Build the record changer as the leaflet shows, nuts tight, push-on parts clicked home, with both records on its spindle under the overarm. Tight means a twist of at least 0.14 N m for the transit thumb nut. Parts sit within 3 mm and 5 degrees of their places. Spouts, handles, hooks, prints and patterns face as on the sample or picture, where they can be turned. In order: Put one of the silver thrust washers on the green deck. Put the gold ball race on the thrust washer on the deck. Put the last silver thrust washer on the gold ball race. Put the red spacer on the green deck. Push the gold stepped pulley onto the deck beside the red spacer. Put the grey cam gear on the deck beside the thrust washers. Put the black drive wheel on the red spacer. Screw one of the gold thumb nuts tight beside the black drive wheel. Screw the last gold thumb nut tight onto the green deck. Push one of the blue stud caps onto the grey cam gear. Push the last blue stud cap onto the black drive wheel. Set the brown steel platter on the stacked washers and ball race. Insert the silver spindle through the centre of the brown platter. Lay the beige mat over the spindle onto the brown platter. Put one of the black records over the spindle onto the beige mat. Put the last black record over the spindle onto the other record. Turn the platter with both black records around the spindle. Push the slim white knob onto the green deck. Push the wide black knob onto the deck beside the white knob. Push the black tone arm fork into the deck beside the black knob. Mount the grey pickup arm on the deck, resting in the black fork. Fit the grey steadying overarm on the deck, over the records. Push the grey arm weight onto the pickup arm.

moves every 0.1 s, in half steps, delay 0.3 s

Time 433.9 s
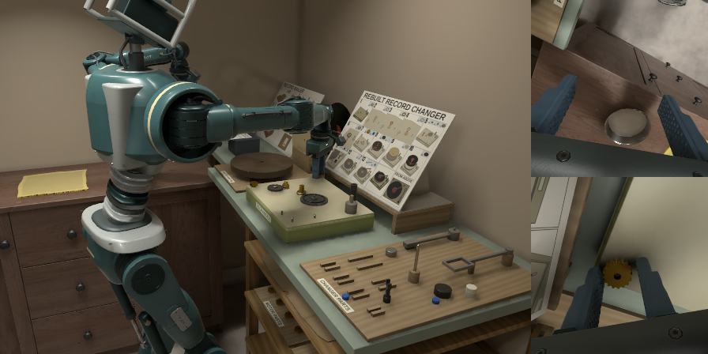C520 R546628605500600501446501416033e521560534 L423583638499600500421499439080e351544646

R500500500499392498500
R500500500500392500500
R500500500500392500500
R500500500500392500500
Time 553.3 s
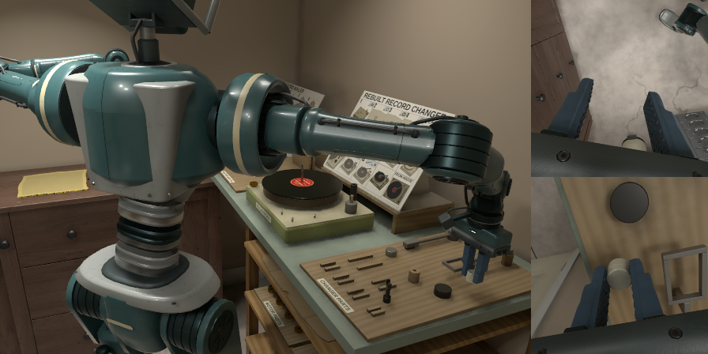C520 R614628456501600501461500592021e571543403 L399584554500600499499499400050e331538525

R400500571
R400498571
R400498571
R399498569
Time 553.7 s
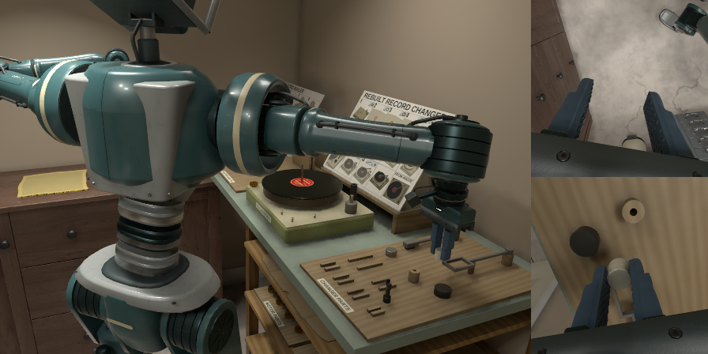C520 R600623466501600500461500592020e570543402 L399584554500600499499499400050e331538525

R399498569
R401498568
R401498568e524510581
R399498569e521508589
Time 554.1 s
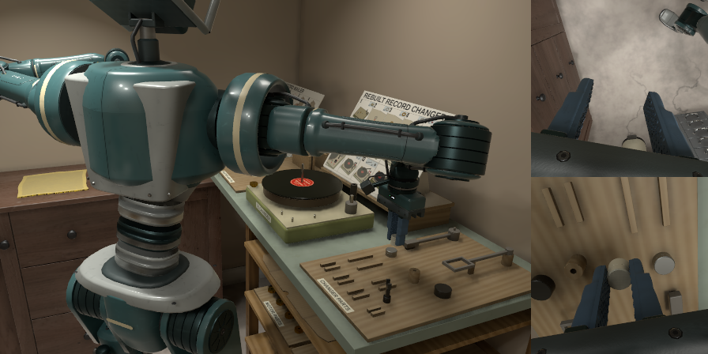C520 R577622483501600500461500592020e574545410 L399584554500600499499499400050e331538525

R402498570e515506602
R401500568e508516605
R399496569e498518614
R401498568e491516612
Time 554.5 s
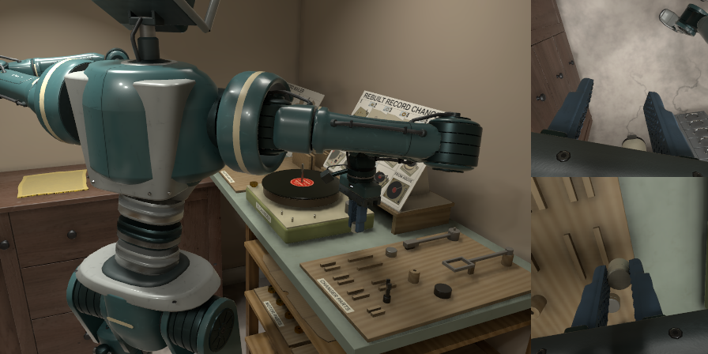C520 R556622497501600500461500592020e579547426 L399584554500600499499499400050e331538525

R402498570e479514620
R401498568e469514617
R404498565e462514610
R419496556e460512591
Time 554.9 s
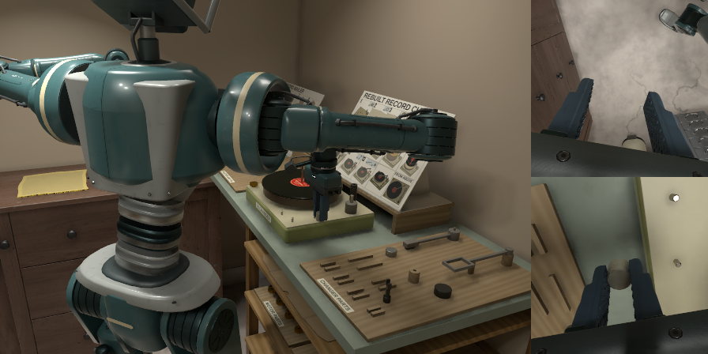C520 R535621512501600500461500592020e579550450 L399584554500600499499499400050e331538525

R439496541e470506563
R468498522
hold
hold
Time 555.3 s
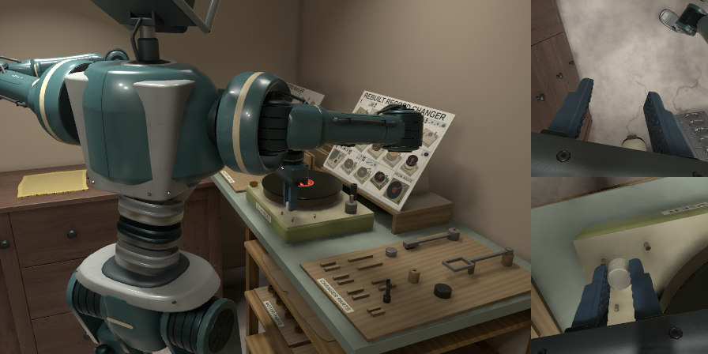C520 R517621525500600500461500592020e571553473 L399584554500600499499499400050e331538525

hold
R500500500
hold
B502500503
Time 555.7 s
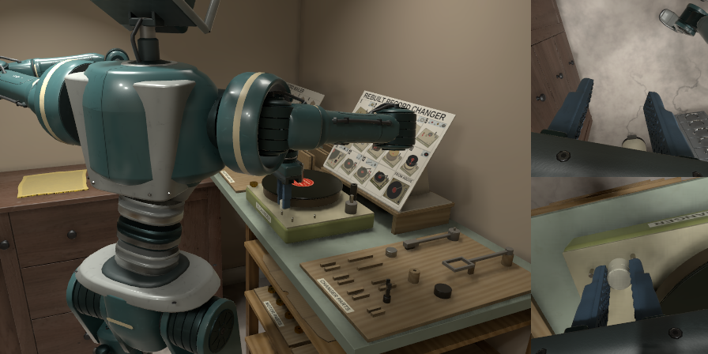C520 R514621527500600501461500592020e569554477 L399583554500600499499499400050e331538525

B505500509
B508500513
B506500509
hold
hold
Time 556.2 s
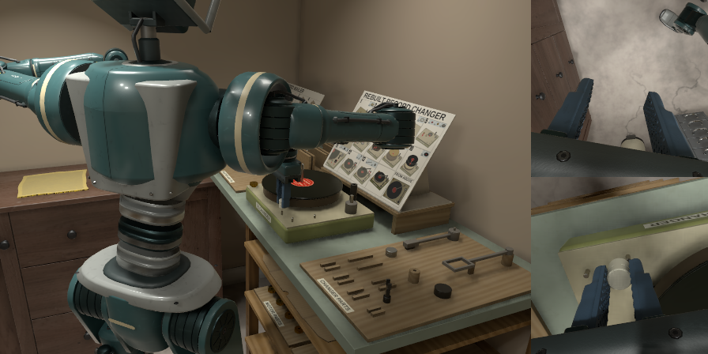C520 R514621528500600501460499592020e569554479 L398583554500600500500500400050e330538525

hold
hold
hold
R502494499
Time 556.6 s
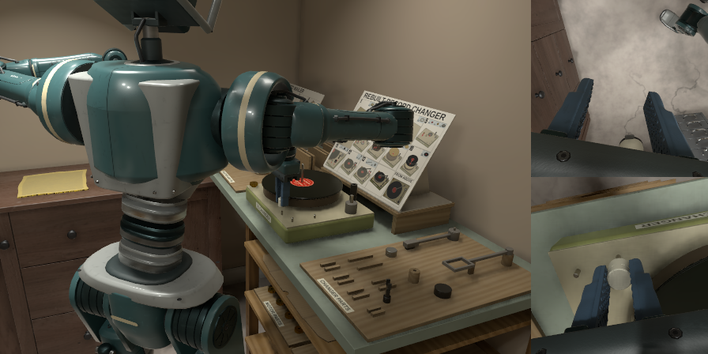C520 R513621531500600501459500591020e569554483 L397583555500600499502499400050e330538524

R502490499
R500496500
R500508500
hold
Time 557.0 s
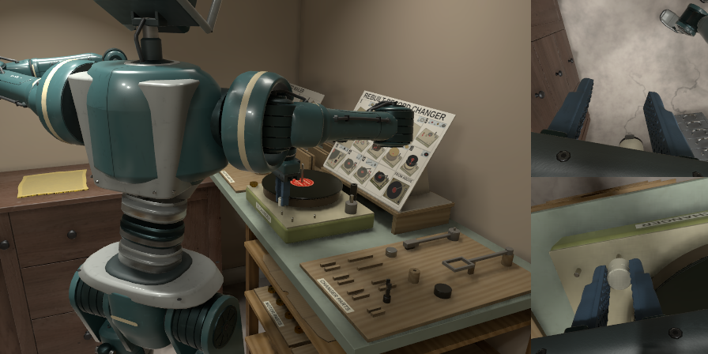C520 R513620531500600501459499591020e569553482 L397584555500600499502499400050e330538524

R500504500
hold
hold
R500512500
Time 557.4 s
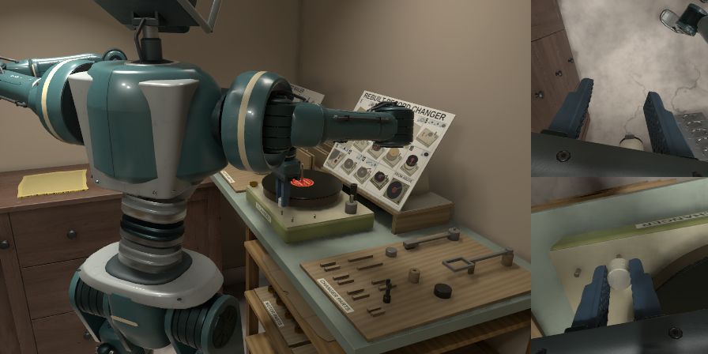C520 R513621531500600501459500591020e569554482 L397584555500600499502499400050e330538524

R499522498
R499526498
R500522500
R498518501
R498514501
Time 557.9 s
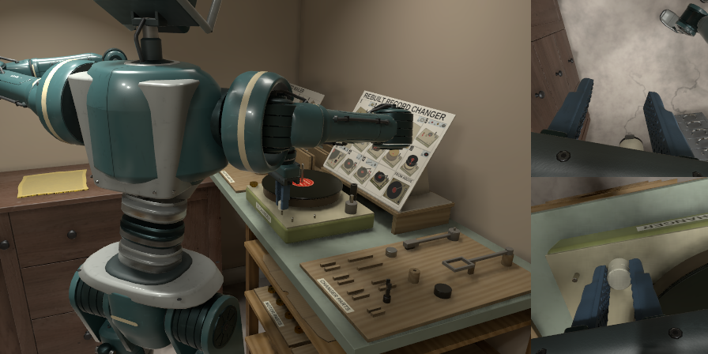C520 R513623531500600501459500591020e569555482 L397584555500600499502499400050e330538524

R500508500
hold
hold
hold
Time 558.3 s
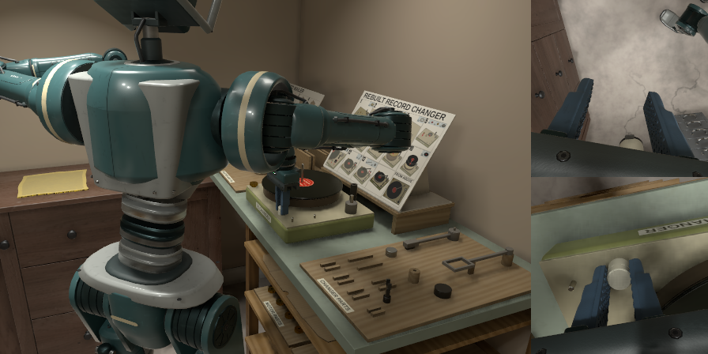C520 R513627531500600501459500591020e569557483 L397583555500600499502499400050e330538524

R500506500
R500512500
R500518500
R500524500
R500530500
R498532501
hold
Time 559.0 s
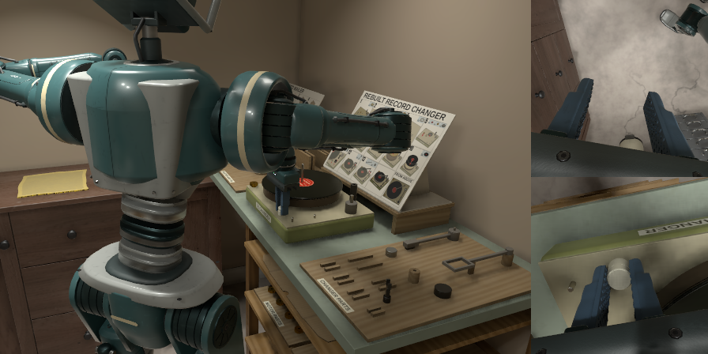C520 R513627531500600501459499591020e569557483 L397583555500600500502500400050e330538524

R498530501
hold
hold
R498520501
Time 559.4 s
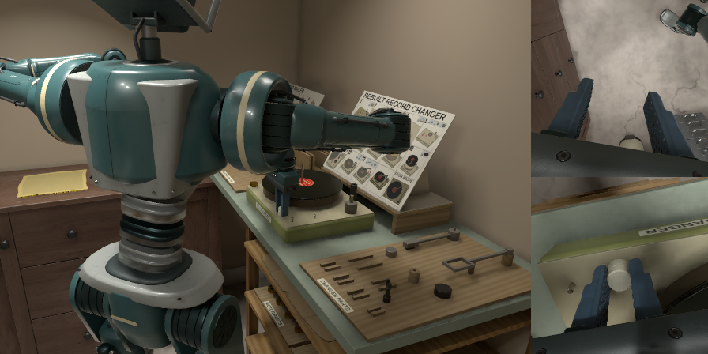C520 R513628531501600501459499591021e568557483 L397583554500600500502500400050e330538524

R498512501
R498506501
R498500501
R498498501
hold
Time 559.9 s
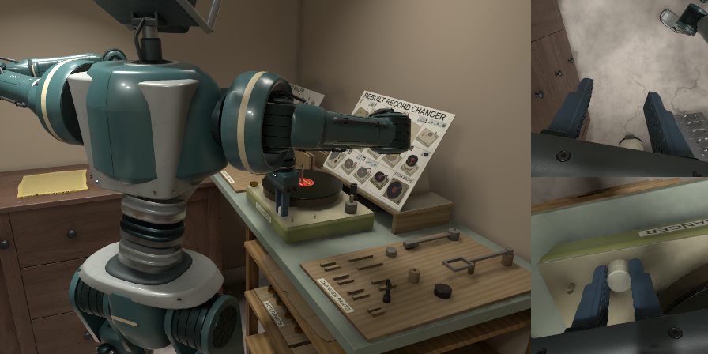C520 R513628531501600501459500591020e568557483 L397584555500600500502500400050e330538524

hold
R498498501500500500510
hold
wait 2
R502490499
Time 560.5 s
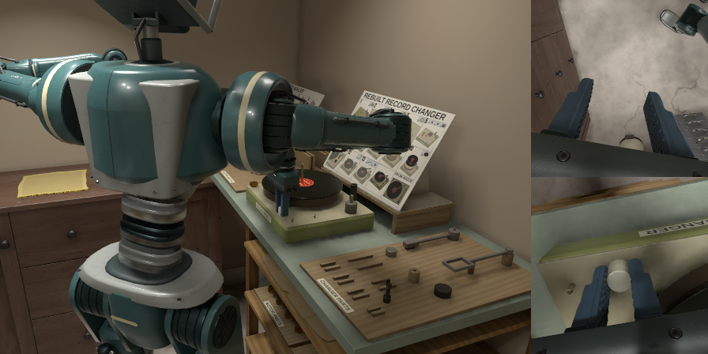C520 R513628531500600501459499591020e568557482 L397583555500600499502499400050e330538524

R504472498
R520464485
R546468461
R572482439
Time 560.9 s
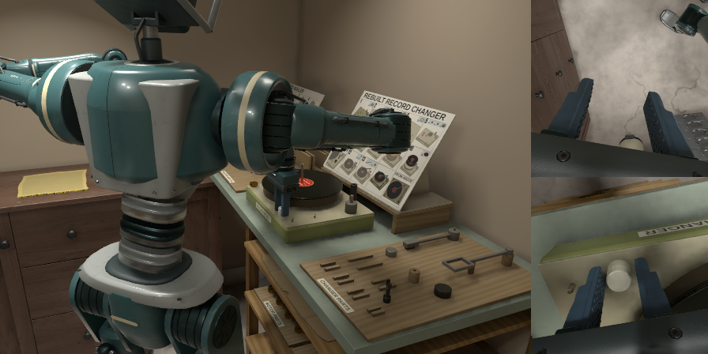C520 R513628531500600501459499591030e569557483 L397583555500600499502499400050e330538524

R582492428
R586498426498502501517
R586500426
R586502426
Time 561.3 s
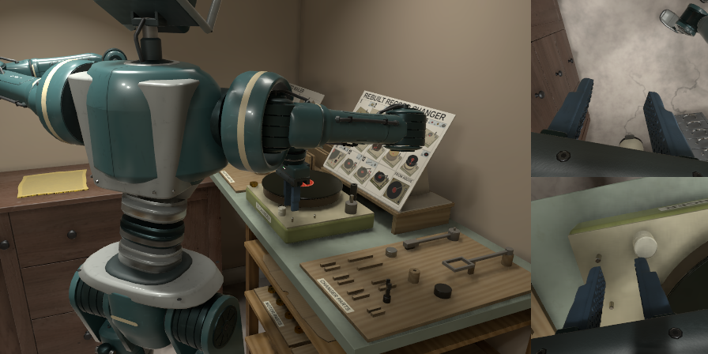C520 R519621525500600501459499591030e575553472 L397584555500600499502499400050e330538524

R588502426
R586500426
R586500426
R586500426
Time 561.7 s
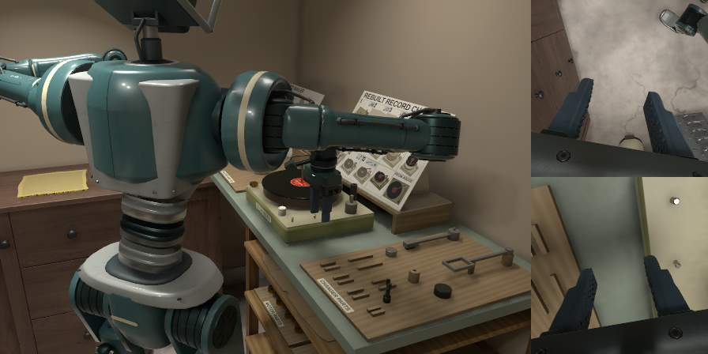C520 R539621508500600501460499592047e581550447 L397584555500600499502499400050e330538524

R588500426500502500500
R588500426
R588500426e467484416
R586500426e467490427
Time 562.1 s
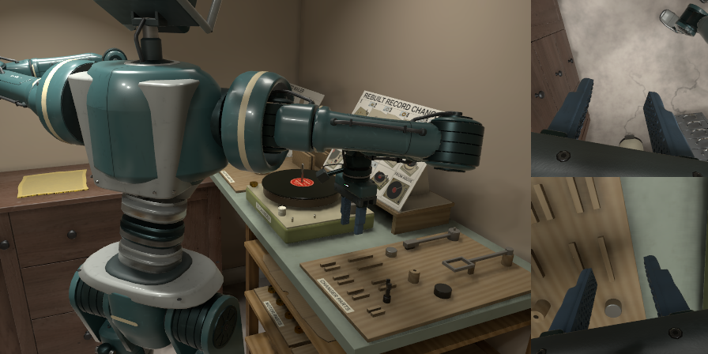C520 R555621494500600501460500591047e578546423 L397584555500600499502499400050e330538524

R587500428e467496438
R586502426
R586506426499502498500
R579518431
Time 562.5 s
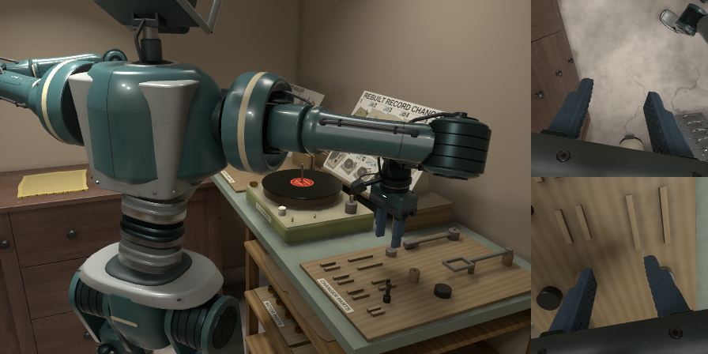C520 R574621478500600501460499592047e571543405 L397584555500600499502499400050e330538524

R567540443
R548548460
R526540480
R508524494
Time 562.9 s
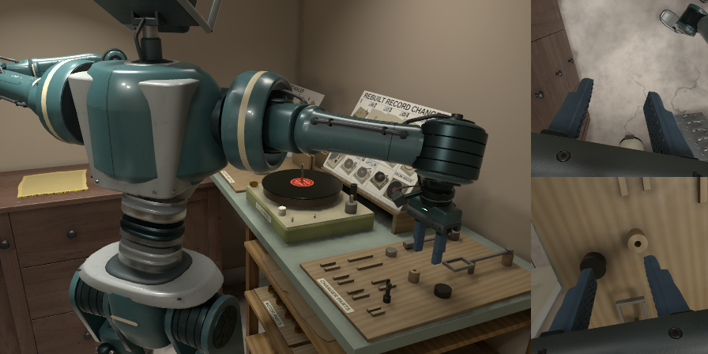C520 R593622461501600501461499592047e565541396 L397584555500600499502499400050e330538524

hold
R500502500
hold
hold
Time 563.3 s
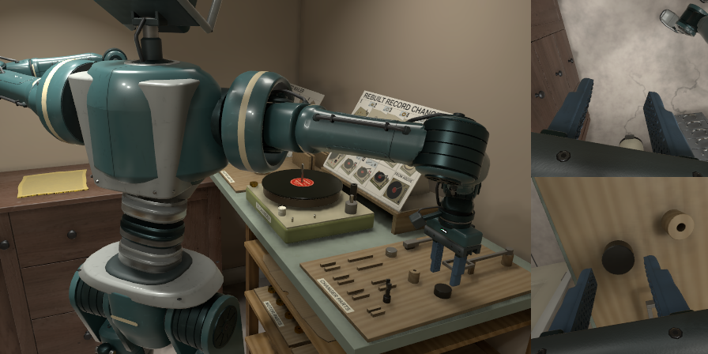C520 R600630455501600501461500592047e566541397 L397584555500600499502499400050e330538524

R500514500
R501528497
R501536497
R500536500
R500528500
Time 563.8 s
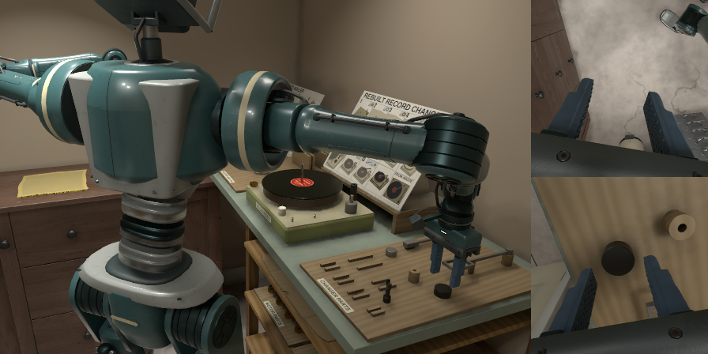C520 R600631455501600500461500592047e567541398 L397584555500600499502499400050e330538524

R500516500
R500508500
R500502500
hold
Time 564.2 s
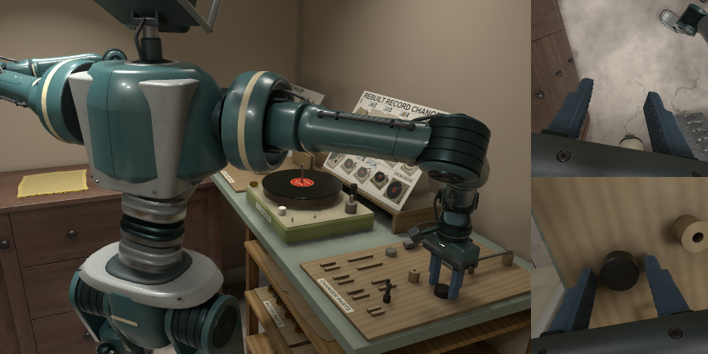C520 R600638455501600500461500592047e569542401 L397584555500600499502499400050e330538524

R500498500501500502460
R500500500501500502460
R500500500500500500460
R500500500499500498464
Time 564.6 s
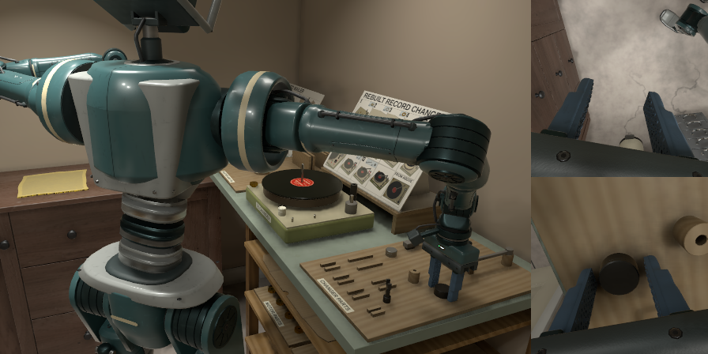C520 R600639455501600500461500592047e569542402 L397584555500600499502499400050e330538524

hold
hold
R492478506e492504486
R482454514
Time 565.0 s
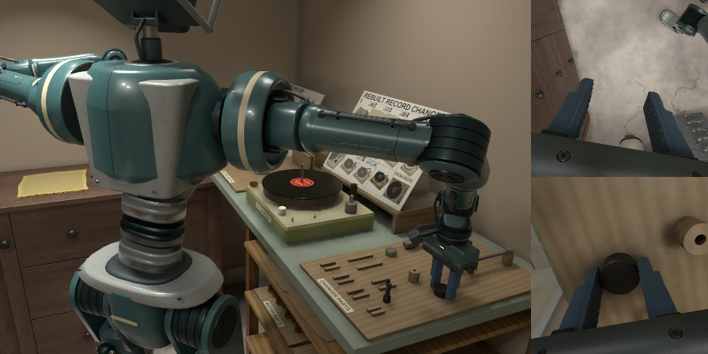C520 R600639455501600501461500592035e569542401 L397584555500600499502499400050e330538524

R461432532
R442426547
R423446563
R411476571
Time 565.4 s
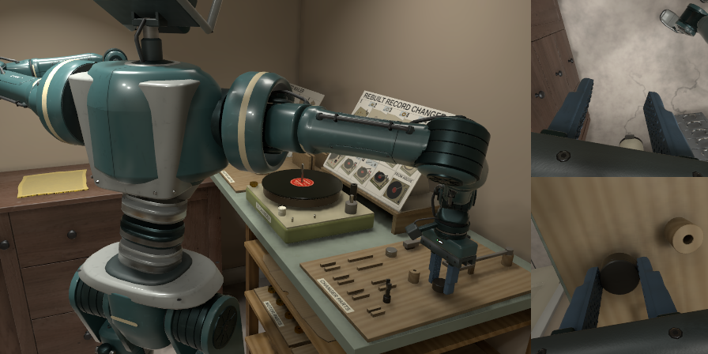C520 R599636456501600501461500592035e567542399 L398584555500600499502499400050e330538524

R402494576
R402500576501500502500
R402500576
R402498576
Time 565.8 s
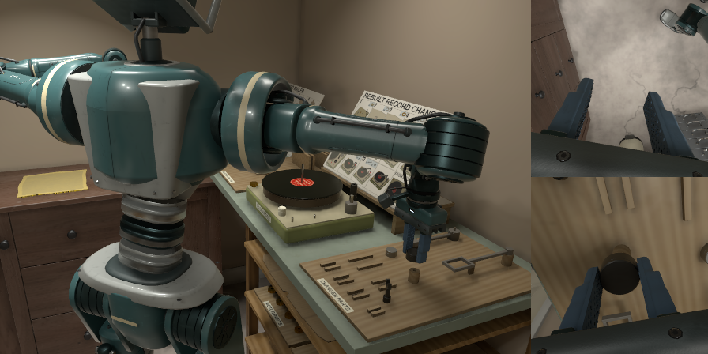C520 R583624469501600500461500592035e568541400 L397583555500600499502500400050e330538524

R405498577
R405496577e531520609
R404496576e523514616
R405494577e513514627
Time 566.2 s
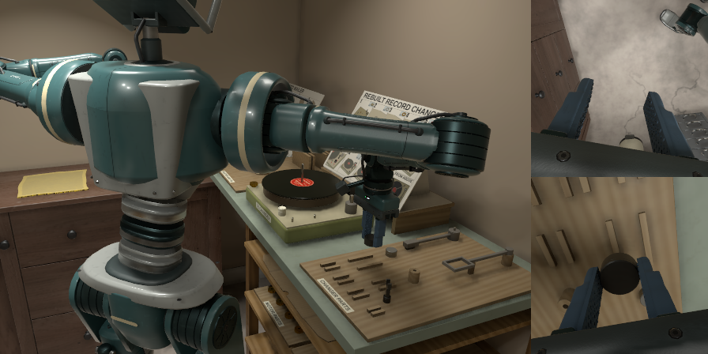C520 R563624485501600501461500592035e576545415 L397583555500600499502499400050e330538524

R404496576e502514632
R402494576
R406492575
R412492570
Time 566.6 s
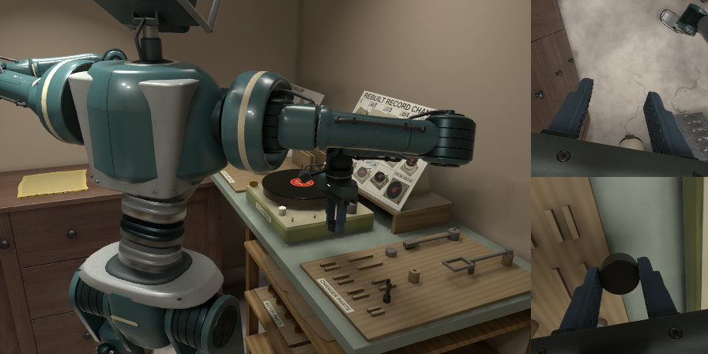C520 R543623501500600501461500592035e581548439 L397583555500600499502499400050e330538524

R440496547
R471498523
R493500505
hold
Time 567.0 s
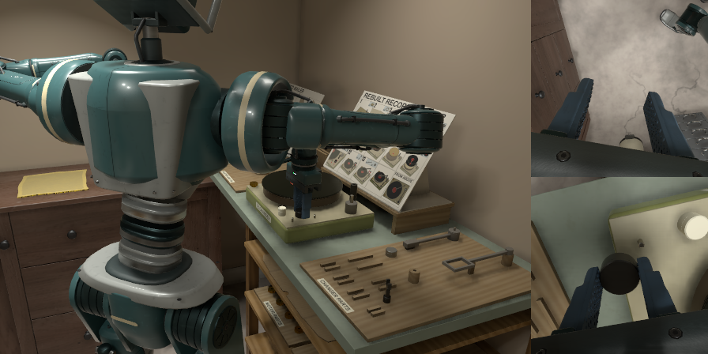C520 R524621517500600500461500592035e577552466 L397584555500600499502499400050e330538524

hold
hold
R500512500
R499522498
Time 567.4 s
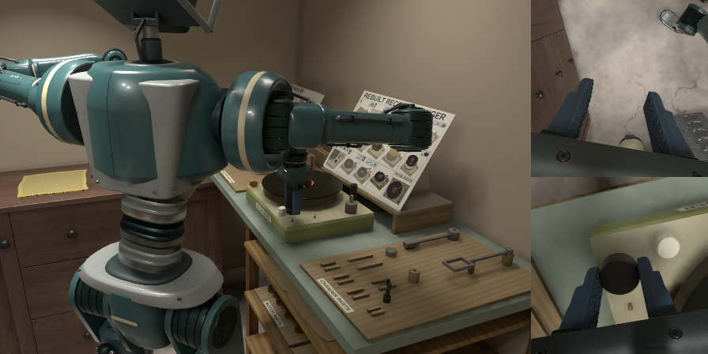C520 R520621520500600501462499592035e575552471 L397583555500600500502500400050e330538524

R499526498
R500522500
R500518500
R500516500
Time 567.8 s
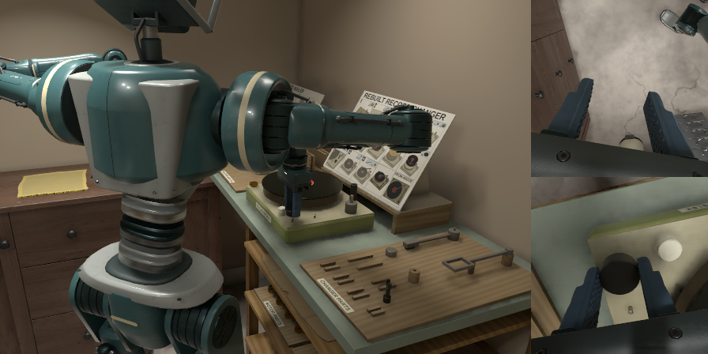C520 R520624520500600501461499592035e575553471 L397584555500600499502499400050e330538524

R500510500
hold
hold
R500506500
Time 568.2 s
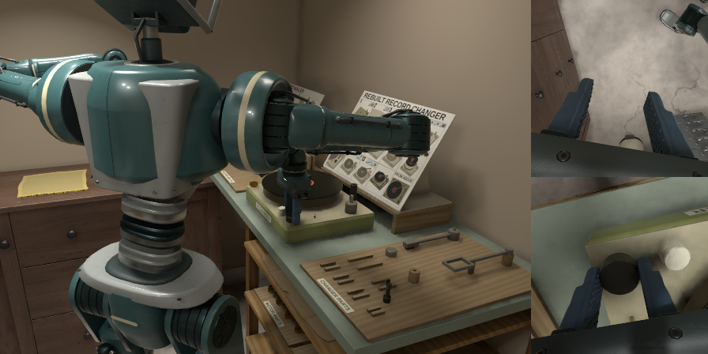C520 R520627520500600501461499592035e575555471 L397584555500600499502499400050e330538524

R500510500
R500518500
R500524500
R500528500
R500532500
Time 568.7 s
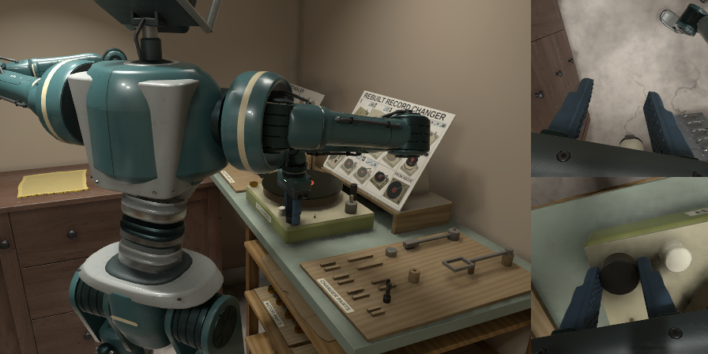C520 R520628520500600501461499592035e575555471 L397583555500600500502500400050e330538524

hold
hold
hold
R500518500
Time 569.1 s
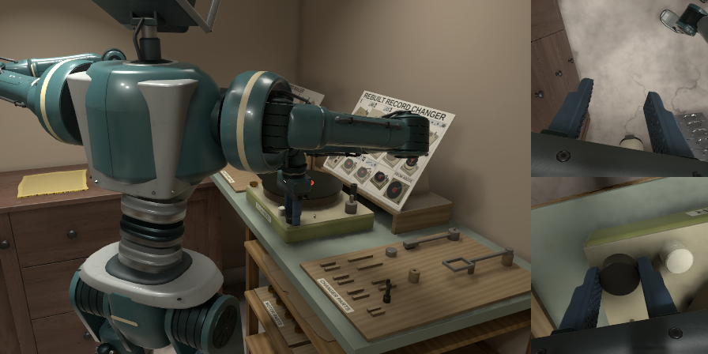C520 R520629520501600501461499592035e574556471 L397584554500600500502500400050e330538524

R500512500
R500506500
R500500500
R500498500
hold
